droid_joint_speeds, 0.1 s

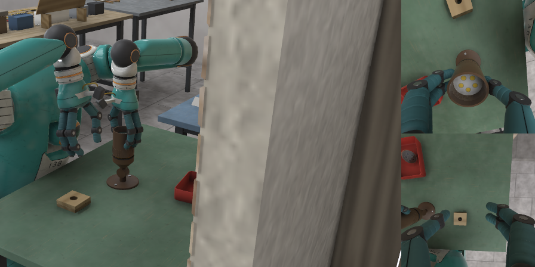R joints 130 98 -60 136 -63 99 -13, 358 -248 1056, 25 -1 -97, -10 -100 -2, 66, tips 0 -42 145, 12 41 146, -12 41 147. L joints 127 38 -64 113 -72 98 -105, 348 -32 982, 0 0 -100, -86 52 0, 49, tips 0 34 145, 12 -32 146, -12 -32 146. Torso joints 379. Camera 920 -1236 1563, -26 88 -38, 95 31 7

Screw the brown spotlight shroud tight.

[0.00, 0.00, 0.00, -0.01, 0.00, 0.00, 0.00, 0.47, 0.000, 0.000, 0.000, 0.000, 0.000, 0.000, 0.000, 0.000, 0.000, -0.20, -0.10, 0.24, -0.01, -0.12, 0.23, -2.00, 0.73, 0.000, 0.000, 0.000, 0.000, 0.000, 0.000, 0.000, 0.000, 0.000, -0.001]
